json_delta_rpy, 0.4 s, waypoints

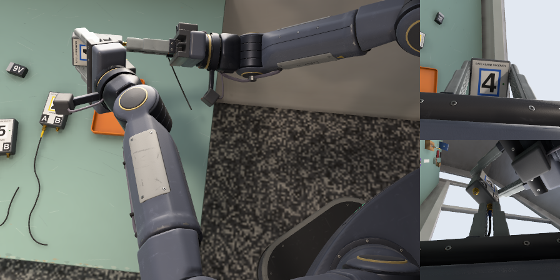R 630 286 305, 51 83 22, -42 2 91, 7. L 661 368 315, 92 8 -39, 38 -44 81, 54. Camera 198 406 975, 29 -19 -94, -55 -83 0

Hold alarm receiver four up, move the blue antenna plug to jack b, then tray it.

{"right": {"position": {"x": 0.0, "y": 0.9, "z": 0.1}, "rotation": {"roll": 36.9, "pitch": 37.6, "yaw": 25.6}, "grip": 0.00}, "left": {"position": {"x": -0.7, "y": -0.6, "z": 0.1}, "rotation": {"roll": 0.0, "pitch": 0.1, "yaw": -0.2}, "grip": 0.40}}
